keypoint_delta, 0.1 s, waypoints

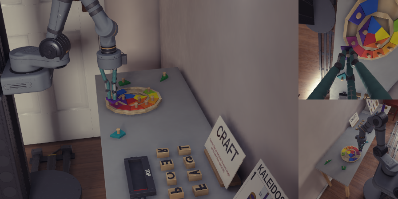R -189 794 1649, 0 100 0, 47 0 88, 14. Base. Camera 872, -2 44 90, 100 4 0

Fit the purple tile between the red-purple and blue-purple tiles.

R493504560499501519499501486 B500500500
